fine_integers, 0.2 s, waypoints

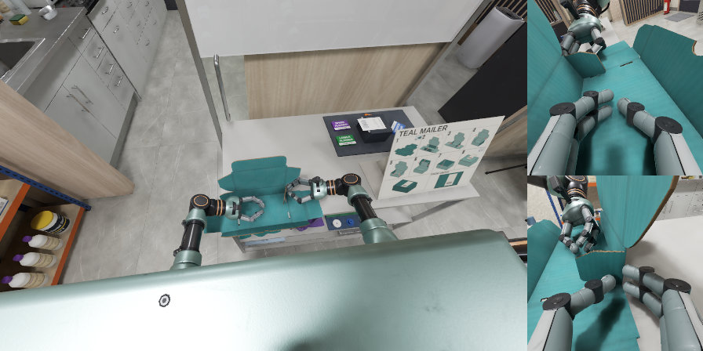R 435 -157 32, 17 92 -34, 98 -18 0, 8, tips 0 -8 140, 12 17 145, -12 18 144. L 380 -27 20, 0 -92 -39, -92 15 -36, 4, tips 0 11 146, 12 -10 146, -12 -11 147. Base. Head -7 60. Camera 115 -7 754, 49 -6 -87, -12 -99 0
43505,-15697,3212,-16184,-13473,-11281,822,0,-809,13985,1151,1695,14479,-1151,1751,14434,38002,-2677,1989,12236,-18331,12194,435,0,1123,14576,1151,-981,14622,-1152,-1063,14716,0,0,0,-1213,10521

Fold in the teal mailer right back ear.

42931,-18997,3371,-16291,-13382,-11357,3694,0,-2774,14437,1152,3013,14586,-1152,3016,14587,37956,-2813,1227,12373,-18348,11986,575,0,1121,14499,1152,-1016,14636,-1152,-1331,14868,6,-20,-3,-1213,10519
